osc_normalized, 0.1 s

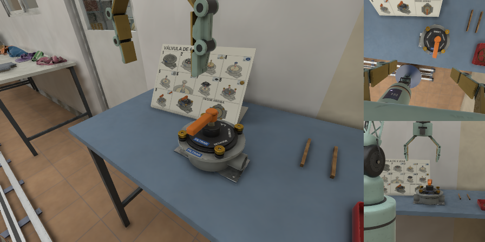R 522 -230 307, 0 0 -100, 0 -100 0, 176. Base. Camera 276 -490 406, 64 55 -54, 62 -78 -6

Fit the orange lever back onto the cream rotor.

done
